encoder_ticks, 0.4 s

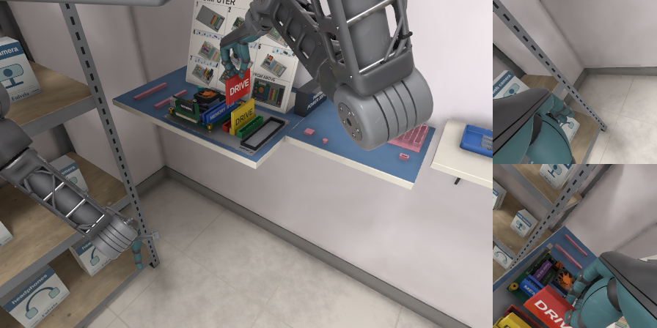R joints -9 29 -18 127 40 -71 -37, 378 -130 1041, 14 -4 -99, 41 91 1, 4, tips 15 37 124, 23 57 125, 6 56 125, -10 43 55. L joints -9 7 -83 44 -48 -63 145, 75 112 632, -1 0 -100, -88 -48 1, 96, tips 15 12 123, 21 -106 124, 4 -106 125, -13 -107 122. Torso joints 577. Camera -371 -267 1364, 76 11 -64, 15 -99 0
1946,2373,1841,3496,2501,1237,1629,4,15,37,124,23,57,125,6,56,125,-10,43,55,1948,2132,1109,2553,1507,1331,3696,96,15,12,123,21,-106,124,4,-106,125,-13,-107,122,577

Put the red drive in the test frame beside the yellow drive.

1926,2358,1807,3420,2477,1322,1590,0,18,65,111,21,43,119,5,41,117,-10,43,55,1948,2132,1109,2554,1507,1331,3696,96,15,12,123,21,-106,124,4,-106,125,-13,-107,122,577
